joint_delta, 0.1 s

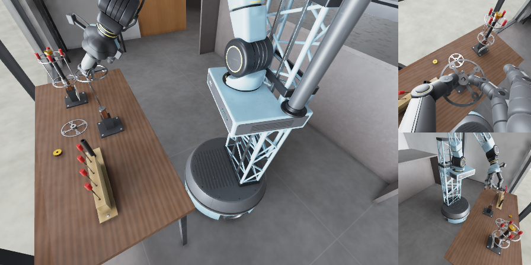R joints 72 23 83 135 88 -41 10, 635 -74 1067, 58 -28 -76, -38 -92 5, 20, tips 0 -25 176, 30 94 176, 0 18 176, -30 95 176. Torso joints 472. Base. Camera 396 605 1422, -18 -64 -75, -98 21 5

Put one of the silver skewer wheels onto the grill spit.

R487509485491495496496485t500514495i500500500m500475488r500500500 B500500500
